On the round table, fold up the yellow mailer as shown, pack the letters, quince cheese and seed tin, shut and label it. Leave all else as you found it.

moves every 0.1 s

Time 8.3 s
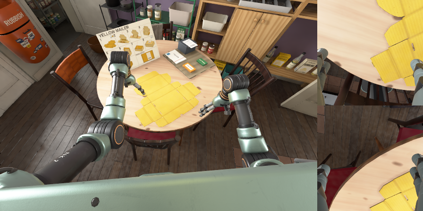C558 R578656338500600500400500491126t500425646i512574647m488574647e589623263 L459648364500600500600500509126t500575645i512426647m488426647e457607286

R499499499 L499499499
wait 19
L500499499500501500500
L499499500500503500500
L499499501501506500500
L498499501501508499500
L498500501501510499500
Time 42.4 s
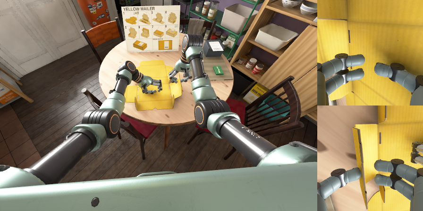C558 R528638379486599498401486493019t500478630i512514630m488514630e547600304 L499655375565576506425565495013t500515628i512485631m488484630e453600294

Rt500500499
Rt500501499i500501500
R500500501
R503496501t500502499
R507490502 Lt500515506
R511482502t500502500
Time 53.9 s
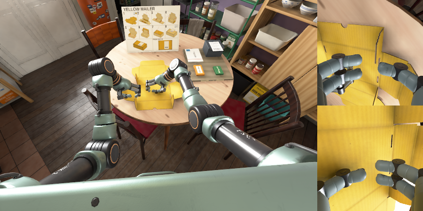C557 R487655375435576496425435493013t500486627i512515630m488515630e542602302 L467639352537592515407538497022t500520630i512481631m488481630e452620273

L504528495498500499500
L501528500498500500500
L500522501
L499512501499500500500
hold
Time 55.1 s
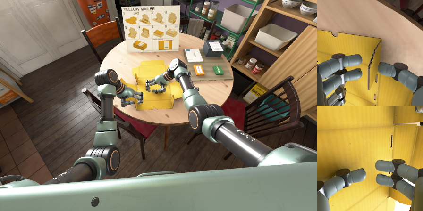C557 R487655375435576496425435493013t500486627i512515630m488515630e542602301 L469650351538592513408539497022t500520630i512481631m488481630e452622269

L500501502
hold
Li500501500
Lt500496500i500505500m500504501
hold
Lt500496500i500505500m500505500
Lt500497500i500505500m500505500
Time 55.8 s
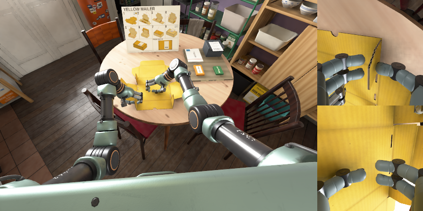C557 R487655375435576496425435493013t500486627i512515630m488515630e542602301 L469650351538592513408539497015t500516630i512485631m488484631e452622269

Rt500486506 Lt500497500i500505500m500505500
Lt500497500i500505500m500505500
Lt500496500i500505500m500505500
Lt500496500i500505500m500505500
Lt500495500i500505500m500505500
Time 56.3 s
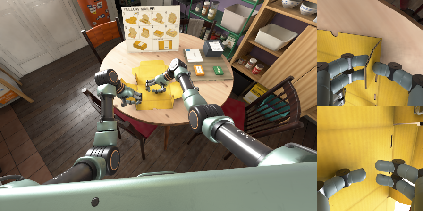C557 R487655375435576496425435493013t500486627i512515630m488515630e542602301 L469650351538592513408539497003t500512630i512492631m488492631e452622269

Lt500498497i500502498m500502498
Lt500493494i500506495m500506495
Lt500489491i500509493m500509493
L501500502499500500500t500488492
L501497503498500501500t500487492i500509495m500509495
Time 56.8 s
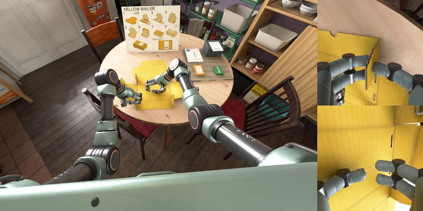C557 R487655375435576496424435493013t500486627i512515630m488515630e542602301 L469651351538592512408538496001t500511629i512493630m488493630e452622269

L502495506497500502500
L502494510495500502500
L502493513493500501500
L501493515491501501500
L501494517490501500500
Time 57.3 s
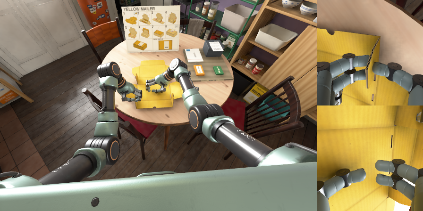C557 R487655376435576496425435493013t500485627i512515630m488515630e542602302 L468649354535594503407535493000t500511630i512494630m488494631e452616278

Rt500487506 L501495518489500500500
L501496519490500500500
L501498519492500501500
L501501519495500502500
L501503518498500503500
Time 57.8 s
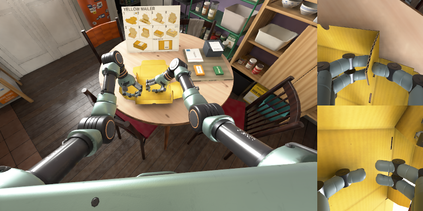C557 R487655376435576496425435492013t500485627i512515630m488515630e542601302 L468648361533593485406531487000t500511628i512494629m488494631e449604292

L501505517500501504500
L501507517501501504500t500489494i500509496m500510493
L501509516501500504500
L501510514501500503500
Rt500488506 L501511512501501503500
